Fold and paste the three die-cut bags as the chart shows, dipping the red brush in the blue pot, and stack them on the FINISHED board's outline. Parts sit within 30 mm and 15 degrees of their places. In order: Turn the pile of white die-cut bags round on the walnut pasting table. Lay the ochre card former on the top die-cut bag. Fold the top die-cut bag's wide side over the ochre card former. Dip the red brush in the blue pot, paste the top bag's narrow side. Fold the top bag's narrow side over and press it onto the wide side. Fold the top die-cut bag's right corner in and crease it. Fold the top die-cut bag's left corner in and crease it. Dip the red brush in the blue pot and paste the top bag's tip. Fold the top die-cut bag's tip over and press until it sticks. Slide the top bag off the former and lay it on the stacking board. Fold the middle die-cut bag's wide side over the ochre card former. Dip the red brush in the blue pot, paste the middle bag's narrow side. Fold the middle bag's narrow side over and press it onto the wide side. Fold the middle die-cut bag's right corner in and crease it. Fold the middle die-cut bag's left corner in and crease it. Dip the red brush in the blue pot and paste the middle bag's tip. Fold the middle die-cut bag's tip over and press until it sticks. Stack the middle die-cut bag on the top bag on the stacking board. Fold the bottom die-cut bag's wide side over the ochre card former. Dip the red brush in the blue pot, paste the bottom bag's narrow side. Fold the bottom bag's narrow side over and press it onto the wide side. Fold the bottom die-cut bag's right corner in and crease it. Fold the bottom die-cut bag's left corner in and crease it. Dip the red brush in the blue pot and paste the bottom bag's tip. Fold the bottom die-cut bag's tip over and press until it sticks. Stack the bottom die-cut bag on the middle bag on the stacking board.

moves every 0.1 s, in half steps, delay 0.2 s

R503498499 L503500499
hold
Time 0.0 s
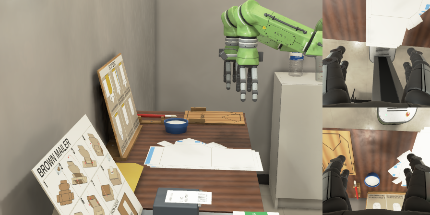C513 R565605774500600500498500400126t518426647i518574647m482574647r482426647e638564761 L567595684500600500502500600126t518574647i518426647m482426647r482574647e638554662

Re497512501 Le500498500
hold
L502498501
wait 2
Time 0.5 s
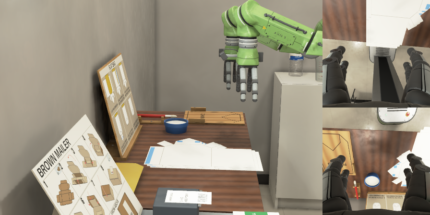C513 R565605774500600500498500400126t518426647i518574647m482574647r482426647e638566761 L567596684500600500502500600126t518574647i518426647m482426647r482574647e638554662

hold
B502504499
B505513498
B510524497
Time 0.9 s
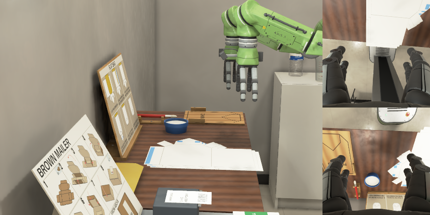C513 R565605774500600500498500400126t518426647i518574647m482574647r482426647e637566761 L567595684500600500502500600126t518574647i518426647m482426647r482574647e638553662

B514535496
B518545494
B521553493
B524557492
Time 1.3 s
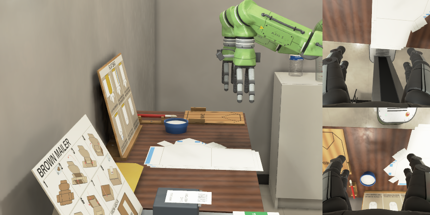C513 R562605765500600499497499400126t518426647i518574647m482574647r482426647e634566752 L563595675500600499503501600126t518574647i518426647m482426647r482574647e634554653

B525559492
B525560491
B523557492
R503500503 B521553493
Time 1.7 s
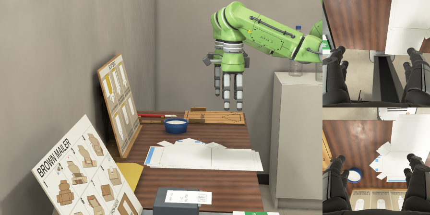C513 R552605742500600500494500400126t518426647i518574647m482574647r482426647e625566729 L550596651500600500505500600126t518574647i518426647m482426647r482574647e622554630

B518545494
B515537495
B511527496
B507516497
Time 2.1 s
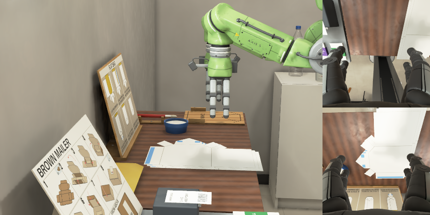C513 R543605722500600500492500400126t518426647i518574647m482574647r482426647e615566707 L540596632500600500508500600126t518574647i518426647m482426647r482574647e611553609

hold
hold
hold
hold
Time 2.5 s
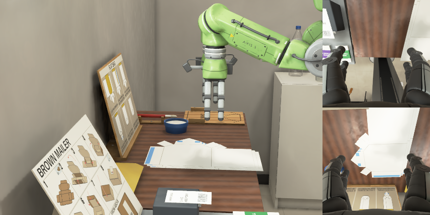C513 R540605718500600500492500400126t518426647i518574647m482574647r482426647e612566700 L537596627500600500508500600126t518574647i518426647m482426647r482574647e606553601

hold
hold
hold
hold
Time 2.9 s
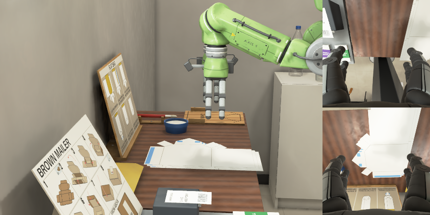C513 R541605719500600500492500400126t518426647i518574647m482574647r482426647e612566700 L537595628500600500508500600126t518574647i518426647m482426647r482574647e606553602

hold
hold
Rt500499499i500501499m500501499r500499499
Rt500493496i500508496m500508496r500492496
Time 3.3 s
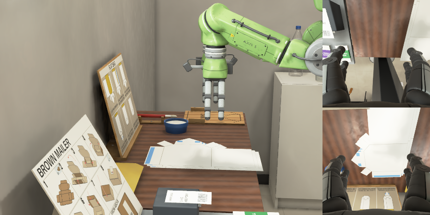C513 R541605718500600500492500400126t518426647i518574647m482574647r482426647e612566700 L537596627500600500508500600126t518574647i518426647m482426647r482574647e606553601

Rt500483490i500517491m500517491r500483491
Rt500478484i500524485m500524485r500476485
Rt500480485i500521486m500521486r500479486
Rt500489490i500513490m500513490r500487490
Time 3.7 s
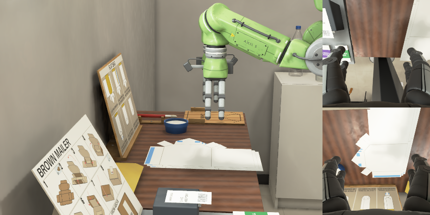C513 R541605718500600500492500400126t518414640i518585641m482585641r482415641e612566700 L537595628500600500508500600126t518574647i518426647m482426647r482574647e606553601

Ri500506495m500506495
hold
hold
hold
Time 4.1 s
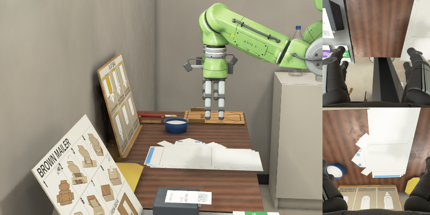C513 R541605718500600500492500400126t518399627i518602629m482602629r482398629e612566700 L537595628500600500508500600126t518574647i518426647m482426647r482574647e606553601

Le497508501
hold
R500520500500492500500 L502518486500492500500
R495554502500478500500 L499550462500476500500
R491582505500468500500 L500570443500466500500
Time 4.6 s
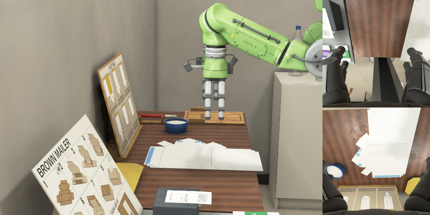C513 R541605718500600500492500400126t518399627i518602629m482602629r482398629e612566700 L537596628500600500508500600126t518574647i518426647m482426647r482574647e606555601

R489588506500466500500 L499572434500462500500
R483584508501464503500e497522501 L498560427499462502500
R472574514501464503500 L498544418499462502500
R457566522501464503500 L499530410499462502500
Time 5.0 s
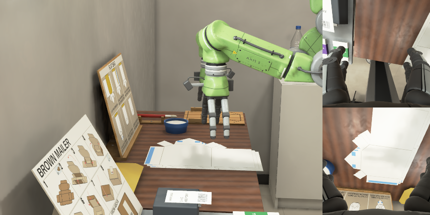C513 R539620719501600500512499401126t518399627i518602629m482602629r482398629e611574700 L536608617501600500486500599126t518574647i518426647m482426647r482574647e609562600

R503498499500500500500 L503498499500500500500
hold
hold
hold
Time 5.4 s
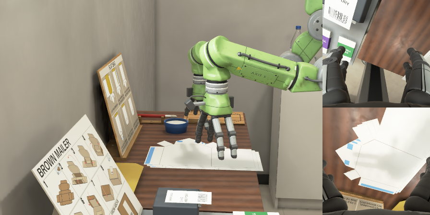C513 R534631721501600500529499404126t518399627i518602629m482602629r482398629e608576701 L535614605500600501468499595126t518574647i518426647m482426647r482574647e611565601

hold
R497504501500498500500 L497500501500498500500
R487524505500484500500 L493504497500486500500
R475544513500470500500 L487508490500470500500
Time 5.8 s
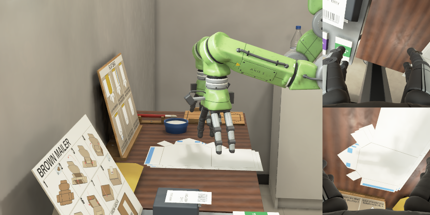C513 R536628720501600500525500403126t518399627i518602629m482602629r482398629e609575701 L536613608500600500472500596126t518574647i518426647m482426647r482574647e611565600

R458542520500464500500 L484510486500464500500
R450526523501464503500 L485510484500462500500
R465510515501464503500 L487508481500462500500
R489502506499464502500 L486506478499462502500
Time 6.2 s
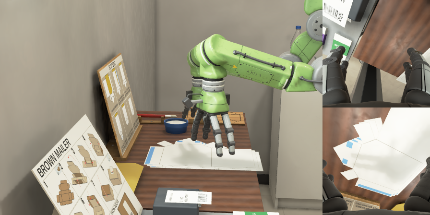C513 R532635722501600500539499408126t518399627i518602629m482602629r482398629e604577703 L534614607500600501459500591126t518574647i518426647m482426647r482574647e609566601

R503496499500464500500 L489506475499464502500
R505496498502462501500 L491506472500464500500
R503498499501462503500 L490508469500464500500
R500500500499464502500 L486506467500464500500
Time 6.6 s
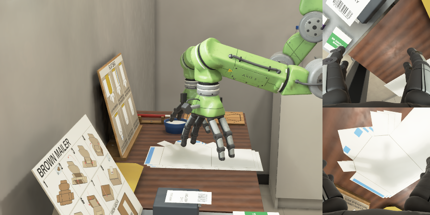C513 R526637725501600500565499424126t518399627i518602629m482602629r482398629e599577704 L530617602500600501433499574126t518574647i518426647m482426647r482574647e606568601

R500498500500464500500 L487506466500462500500
R503500499500464500500 L489504462497462501500
R503500499500464500500 L489504460497464501500
R503498499500464500500 L491504456500464500500
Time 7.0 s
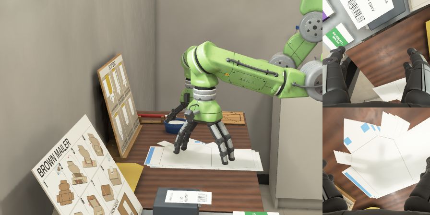C513 R526637725500600500583500445126t518399627i518602629m482602629r482398629e600578704 L527618595500600501415500553126t518574647i518426647m482426647r482574647e603570600

R503498499500464500500 L492504455500462500500
R502498501500464500500 L493502453500462500500
R500498500499464502500 L492502450500464500500
R500498500499466502500 L492502450497466501500
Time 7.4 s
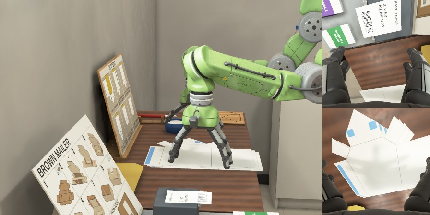C513 R526637725500600500595500469126t518399627i518602629m482602629r482398629e600578704 L524619586500600501404500527126t518574647i518426647m482426647r482574647e599571599

R502500501500478500500 L497500468497478501500
hold
L503498499
hold
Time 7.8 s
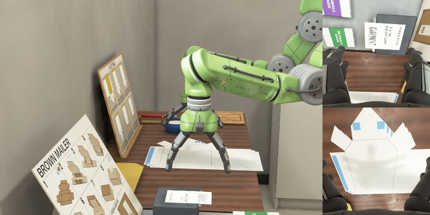C513 R526637725500600500600500491126t518399627i518602629m482602629r482398629e600579704 L523620577500600500400500505126t518574647i518426647m482426647r482574647e596571597

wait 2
R503498499
L502498501
hold
L502498501
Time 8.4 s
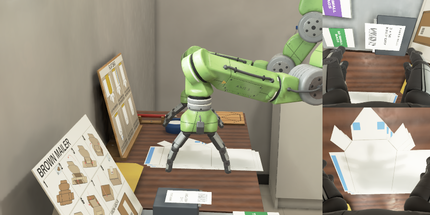C513 R526637725500600500600500492126t518399627i518602629m482602629r482398629e600579704 L523620577500600500400500504126t518574647i518426647m482426647r482574647e596571597

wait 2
R501536498 L502498501500484500500
R501574498 L503498499500468500500
R501592498 L503500499500464500500
R500588500 L502500501500464500500
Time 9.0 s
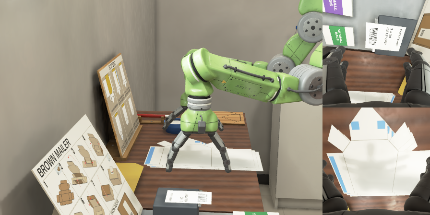C513 R526642725500600500600500492126t518399627i518602629m482602629r482398629e600579704 L523620577500600500400500496126t518574647i518426647m482426647r482574647e596571597

R502570501 L502500501500462500500
R504546500501502503500 L502498501500462500500
R516522494501512503500 L503498499500462500500
R531514490500524500500 L503498499500464500500
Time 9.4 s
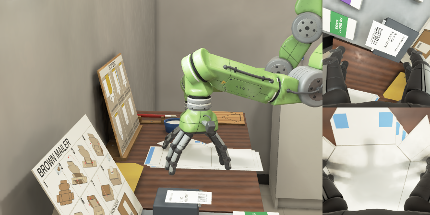C513 R525659725500600500600499492126t518399627i518602629m482602628r482398629e598581704 L523620577500600500405500469126t518574647i518426647m482426647r482574647e596572597

R536514488500532500500 L502500501500464500500
R539514487500536500500 L499500502500464500500
R540514485500536500500 L499498502500464500500
R538514484500536500500i500499501m500498501 L502498501500462500500
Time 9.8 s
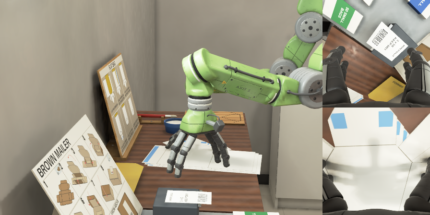C513 R529659724500600500598500479126t518399627i518603628m482603628r482398628e602582703 L523620577500600500415500447126t518574647i518426647m482426647r482574647e596573597

R539514482500536500500 L502498501500462500500
R539514482500536500500 L502498501500464500500
R537514482503536499500m500499501 L502500501500464500500
R535514481503536499500 L502500501500462500500
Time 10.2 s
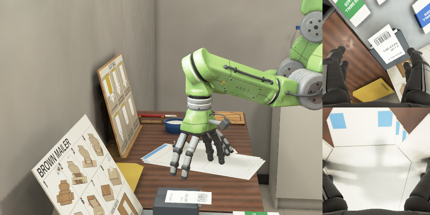C513 R535659720500600499589500454126t518399627i518603628m482602629r482397628e608582701 L523620577500600500435500424126t518574647i518426647m482426647r482574647e595574597

R535514481502536501500 L502498501500462500500
R534514478500536500500i500498501m500499501 L500498500500464500500
R532514477501536498500r500501501 L500498500500464500500
R531514479503534499500 L502500501500466500500
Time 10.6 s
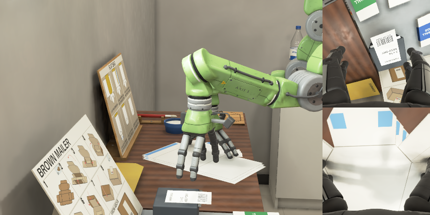C513 R541659717499600500576500435126t518399627i518603628m482603628r482397628e614582700 L523620577500600500459500409126t518574647i518426647m482426647r482574647e595575597

R524514487502524501500 L502500501500478500500
R514514493500512500500r500502502
Rm500498502r500503502
hold
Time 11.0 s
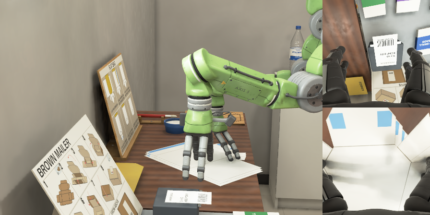C513 R544659714500600499563500422126t518399627i518601629m482603628r482396627e618582699 L523620577500600500478500402126t518574647i518426647m482426647r482574647e595576597

R508514497502506501500i500501500 L499498502500498500500
R509514489502518501500i500501499m500497502r500503502 L499498502500484500500
R509514480501532498500 L502498501500474500500
R508512477501538498500 L502498501500480500500
R506514476501540498500
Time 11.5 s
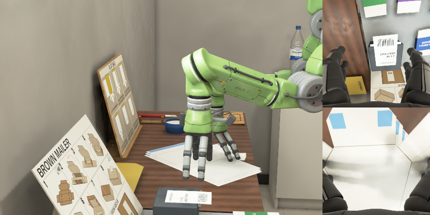C513 R544659713499600500560500420126t518399627i518603628m482604627r482397628e619582699 L523620577500600500483500402126t518574647i518426647m482426647r482574647e595576597

R504514476500540500500m500497502 L500500500
R503514475500540500500 L500500500500500500500
R500514476501542498500r500503502
R498514475501540498500
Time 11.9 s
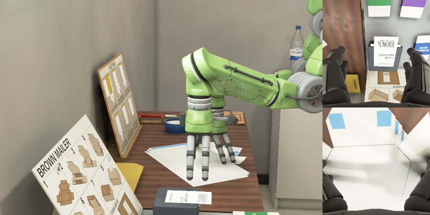C513 R544659709499600500538500407126t518399627i518602629m482603628r482397628e619581699 L523620577500600500491500400126t518574647i518426647m482426647r482574647e595576597

R497514477501540498500
R495514476501542498500
R493514477501542498500
R493514477501538498500
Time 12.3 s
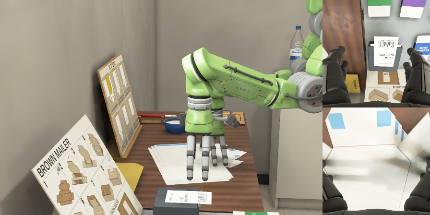C513 R543659704499600500512500401126t518399627i518602629m482602628r482397628e619581699 L523620577500600500491500400126t518574647i518426647m482426647r482574647e595576597

R498514486501526498500
hold
hold
hold
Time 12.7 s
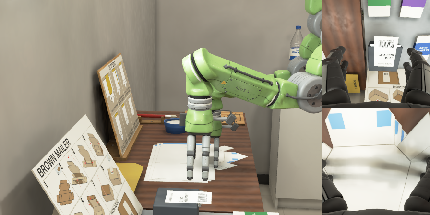C513 R540659700499600500490500401126t518399627i518602629m482602629r482397628e617581699 L523620577500600500491500400126t518574647i518426647m482426647r482574647e595576597

R506480501
R506452501r500504503
R500456500m500501500r500500501e504498500
Rm500502498r500498498e500502500
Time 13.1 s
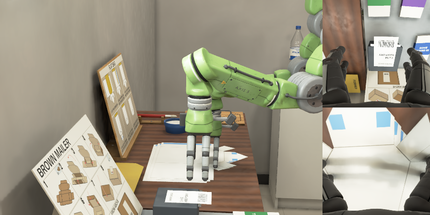C513 R541657700499600500489500401126t518399627i518601629m482600630r482399630e617580699 L523620577500600500491500400126t518574647i518426647m482426647r482574647e595576597

Rm500502499r500498498
Rm500501499
R502498501 L502500501
Rt500504503i500498502m500496503r500502502
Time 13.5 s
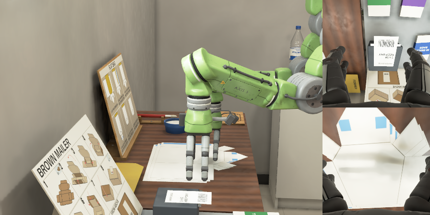C513 R541652700499600500487500401126t518399627i518601630m482601629r482399630e618580699 L523620577500600500491500400126t518574647i518426647m482426647r482574647e595577597

Rt500512511i500489509m500488510r500511509
Rt500521516i500479514m500478514r500521514
Rt500522515i500476514m500476514r500523514
Rt500515509i500483509m500483509r500517509
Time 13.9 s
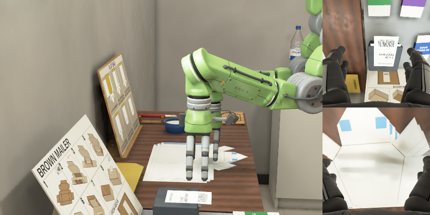C513 R541652700500600500487500401126t518407634i518595635m482595635r482405635e618580699 L523620577500600500491500400126t518574647i518426647m482426647r482574647e595577597

hold
hold
hold
R488490479504486502500t500503500i500496500m500496500r500504500
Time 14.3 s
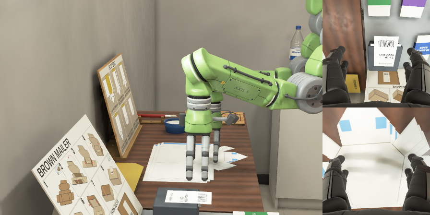C513 R541652700500600500487500401126t518426646i518575646m482575646r482425646e618580699 L523620577500600500491500400126t518574647i518426647m482426647r482574647e595577597

R472480459508472501500t500508500i500490500m500491500r500509500
R465474451512464503500t500511500i500487500m500488500r500512500
R467476452512464503500t500510500i500488500m500488500r500512500
R467474452510466502500t500508500i500488500m500488500r500512500
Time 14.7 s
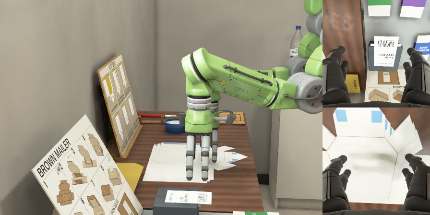C513 R537649694499600504500504400119t518432647i518567647m482567647r482432647e615580699 L523620577500600500491500400126t518574647i518426647m482426647r482574647e595577597

R467474452510466502500t500506500i500488500m500488500r500512500
R469476453511466505500t500505500i500488500m500488500r500512500
R469478453511466505500t500506500i500488500m500488500r500512500
R469480453510466502500t500508500i500488500m500488500r500512500
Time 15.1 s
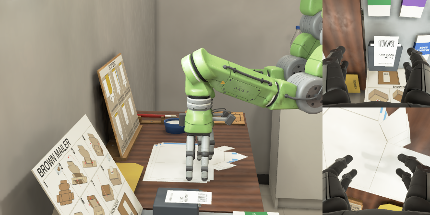C513 R529644684494599512526513404093t518443647i518552646m482552647r482448647e608579697 L523620577500600500491500400126t518574647i518426647m482426647r482574647e595577597

R469482453510464502500t500509500i500488500m500488500r500512500
R468484455509464504500t500509500i500488500m500488500r500512500
R468486455509466504500t500509500i500488500m500488500r500512500
R470488456509468509500t500509500i500488500m500488500r500512500
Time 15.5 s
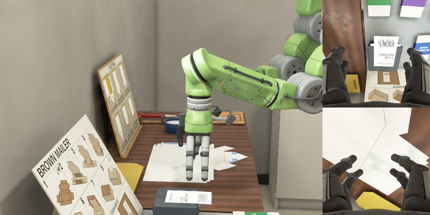C513 R522640674488598518549521416069t518453647i518537646m482538647r482462647e601578693 L523620577500600500491500400126t518574647i518426647m482426647r482574647e595577597

R470490456509468513500t500511500i500489500m500488500r500512500
R471492456510468516500t500512500i500495500m500495500r500505500
R473496457510468518500t500512500i500496500m500496500r500504500
R471498456507468519500t500509500i500499500m500499500r500501500
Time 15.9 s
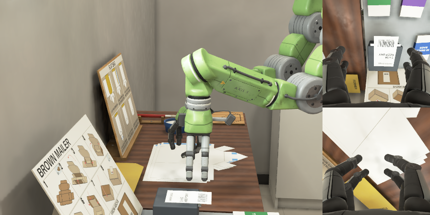C513 R514638664477595521566531432043t518465647i518524647m482524647r482476647e597578689 L523620577500600500491500400126t518574647i518426647m482426647r482574647e595577597

R471500456507468519500t500508498i500486496m500486496r500515496
R472502459508470517500t500502500i500499500m500499500r500501500
R472506459508470517500t500505499i500496499m500495499r500504499
R472506459507468519500t500502501i500505502m500505502r500494502
